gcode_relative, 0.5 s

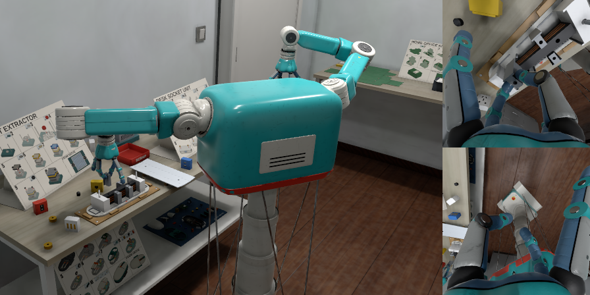R 353 -273 359, 0 0 -100, -100 0 0, 19, tips 0 -16 123, 93 0 111, 0 16 123, -96 0 108. L 309 465 115, 0 1 -100, 51 -86 -1, 7, tips 0 8 123, 76 0 122, 0 -13 122, -75 0 122. Base. Camera -1192 727 912, 82 -39 -41, -41 -91 4

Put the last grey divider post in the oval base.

T1 G91 G1 X0.3 Y0.0 Z-0.1 A0.0 B0.0 C0.0 S18.9
T2 G91 G1 X-0.5 Y-0.7 Z-39.4 A-2.2 B4.1 C-0.2 S0.0
